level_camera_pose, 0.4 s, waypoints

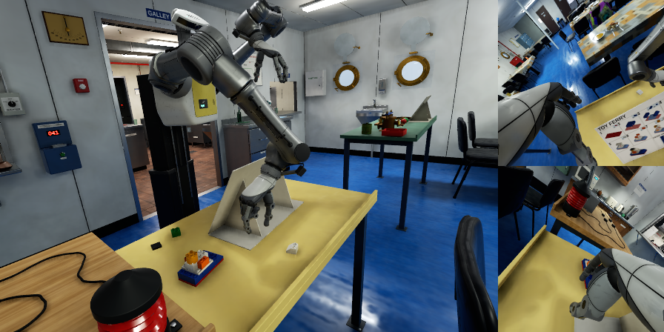R 0 362 648, -3 100 -1, -83 -3 -55, 29, tips 13 19 134, 16 83 135, 6 47 80, -11 44 71. L 81 -65 1040, -7 99 8, -86 -10 51, 104, tips 9 10 133, 25 -112 135, 6 -113 135, -11 -113 131. Base. Camera 477, -2 27 96, 100 8 0
R500590412497600499417497445029t500500500i500500500m500500500r500500500 L520484510493599508414490551104t500500500i500500500m500500500r500500500 B500500500

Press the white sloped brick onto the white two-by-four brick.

R522600419499600498453498412030t500499500
